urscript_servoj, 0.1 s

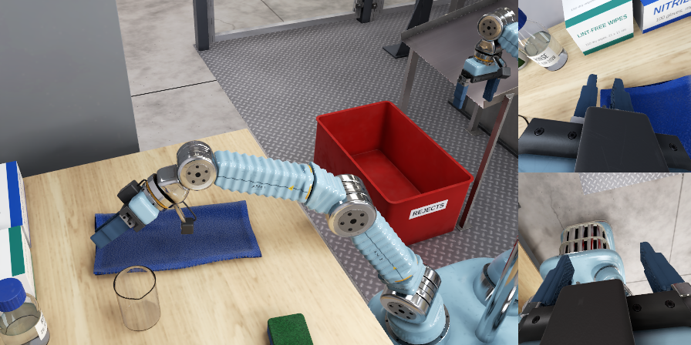R joints -25 9 -2 71 -19 107 18, 425 -202 920, 0 0 -100, 0 -100 0, 94. L joints 35 10 -42 46 -10 52 -15, 208 850 984, 6 83 -56, 86 -33 -39, 22. Torso joints 253. Camera -541 855 1719, 71 -30 -64, -38 -93 1
servoj([-0.4310, 0.1545, -0.0354, 1.2435, -0.3310, 1.8677, 0.3178]) # right
rq_move(0) # right
servoj([0.6078, 0.1699, -0.7383, 0.8068, -0.1723, 0.9055, -0.2563]) # left
rq_move(195) # left
set_torso([0.253])

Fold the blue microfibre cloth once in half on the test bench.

servoj([0.5955, 0.1529, -0.7535, 0.6928, -0.1578, 1.0785, -0.1263]) # left
rq_move(153) # left
